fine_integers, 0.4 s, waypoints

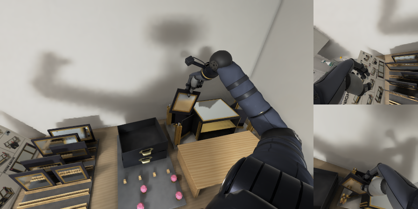R 440 -573 343, 15 18 -97, 77 -64 0, 0, tips 15 39 125, 24 54 126, 6 55 126, -10 43 56, -22 42 51. L 704 126 378, 5 2 -100, -99 -10 -5, 17, tips 15 -31 125, 24 -63 126, 6 -63 126, -10 -40 66, -22 -39 59. Base. Head -43 35. Camera 116 -60 688, 60 -56 -57, -68 -73 0
43967,-57306,34285,-27345,-12811,-3231,36,1470,3913,12516,2443,5379,12601,645,5520,12551,-1004,4339,5569,-2175,4161,5125,70427,12569,37794,-22953,20710,-392,1707,1503,-3107,12452,2412,-6311,12570,589,-6317,12590,-987,-3979,6597,-2171,-3863,5948,0,0,0,-7506,6098

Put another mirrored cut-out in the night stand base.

39344,-61322,30701,-25837,-14722,-3808,0,1567,4919,12184,2233,4782,12453,606,5084,12352,-1017,4369,5543,-2134,4159,5129,70340,12478,37850,-22988,20724,-534,1683,1510,-3205,12457,2410,-6316,12568,587,-6364,12590,-991,-3975,6590,-2154,-3863,5957,-10,0,-6,-7503,6100
